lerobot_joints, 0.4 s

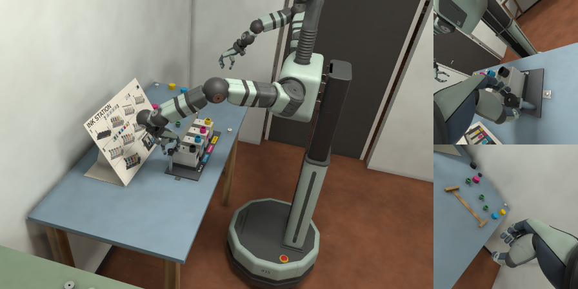R joints 170 62 4 125 40 8 -46, 450 -356 1012, 0 -1 -100, 100 0 0, 30, tips 12 18 104, 18 60 105, 3 61 105, -11 61 102. L joints 112 32 1 57 -31 -85 -124, 491 360 938, 0 1 -100, 62 78 1, 38, tips 12 -15 104, 20 -65 105, 5 -65 105, -8 -34 54. Torso joints 758. Base. Camera 38 1474 1864, 18 -78 -59, -96 -28 7
{"right_j1.pos": 169.7, "right_j2.pos": 61.6, "right_j3.pos": 3.5, "right_j4.pos": 124.9, "right_j5.pos": 40.2, "right_j6.pos": 8.0, "right_j7.pos": -45.7, "right_grip.pos": 38, "right_thumb_x.pos": 12.5, "right_thumb_y.pos": 17.5, "right_thumb_z.pos": 104.3, "right_index_x.pos": 18.0, "right_index_y.pos": 60.5, "right_index_z.pos": 105.1, "right_middle_x.pos": 3.1, "right_middle_y.pos": 60.7, "right_middle_z.pos": 105.1, "right_ring_x.pos": -10.7, "right_ring_y.pos": 61.1, "right_ring_z.pos": 102.1, "left_j1.pos": 112.1, "left_j2.pos": 31.7, "left_j3.pos": 0.8, "left_j4.pos": 57.2, "left_j5.pos": -31.0, "left_j6.pos": -84.7, "left_j7.pos": -124.3, "left_grip.pos": 47, "left_thumb_x.pos": 12.5, "left_thumb_y.pos": -14.5, "left_thumb_z.pos": 104.2, "left_index_x.pos": 19.9, "left_index_y.pos": -65.0, "left_index_z.pos": 105.4, "left_middle_x.pos": 5.3, "left_middle_y.pos": -65.2, "left_middle_z.pos": 104.9, "left_ring_x.pos": -8.4, "left_ring_y.pos": -34.0, "left_ring_z.pos": 54.4, "t1.pos": 757.5, "forward.pos": 0.0, "left.pos": 0.0, "turn_left.pos": 0.0}

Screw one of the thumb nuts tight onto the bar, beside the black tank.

{"right_j1.pos": 169.5, "right_j2.pos": 61.6, "right_j3.pos": 3.6, "right_j4.pos": 124.8, "right_j5.pos": 40.2, "right_j6.pos": 8.0, "right_j7.pos": -45.7, "right_grip.pos": 38, "right_thumb_x.pos": 12.6, "right_thumb_y.pos": 17.0, "right_thumb_z.pos": 104.2, "right_index_x.pos": 18.0, "right_index_y.pos": 59.8, "right_index_z.pos": 105.1, "right_middle_x.pos": 3.1, "right_middle_y.pos": 60.1, "right_middle_z.pos": 105.0, "right_ring_x.pos": -10.7, "right_ring_y.pos": 61.1, "right_ring_z.pos": 102.1, "left_j1.pos": 129.4, "left_j2.pos": 43.2, "left_j3.pos": -3.0, "left_j4.pos": 82.6, "left_j5.pos": -17.6, "left_j6.pos": -50.2, "left_j7.pos": -98.5, "left_grip.pos": 47, "left_thumb_x.pos": 12.7, "left_thumb_y.pos": -14.6, "left_thumb_z.pos": 104.2, "left_index_x.pos": 19.9, "left_index_y.pos": -65.1, "left_index_z.pos": 105.4, "left_middle_x.pos": 5.4, "left_middle_y.pos": -65.5, "left_middle_z.pos": 105.0, "left_ring_x.pos": -8.4, "left_ring_y.pos": -34.0, "left_ring_z.pos": 55.7, "t1.pos": 757.5, "forward.pos": 0.0, "left.pos": 0.0, "turn_left.pos": 0.0}
